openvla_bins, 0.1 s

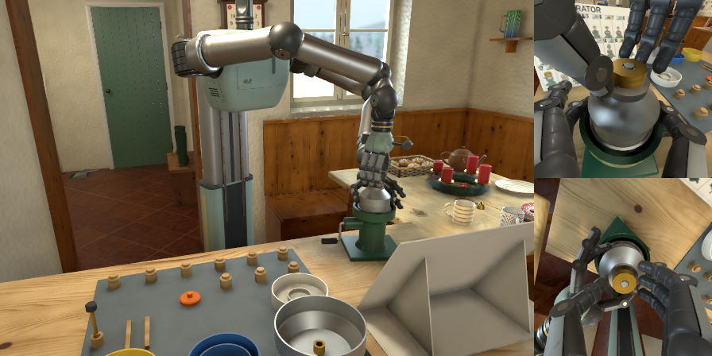R 331 3 1150, -1 96 28, -66 21 -72, 45, tips 0 -32 145, 23 30 146, 0 31 147, -23 30 146. L 331 64 1173, -10 61 -78, -99 -3 11, 84, tips 0 53 145, 23 -78 145, 0 -49 147, -23 -78 145. Base. Camera 607, -2 -95 -31

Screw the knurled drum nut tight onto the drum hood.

128 128 128 128 89 116 90 128 128 128 128 128 128 128 128 128 128 128 128 128 128 128 128 128 128 139 128 128 128 128 128 128 128 128 128 128 128 128 128 128 128
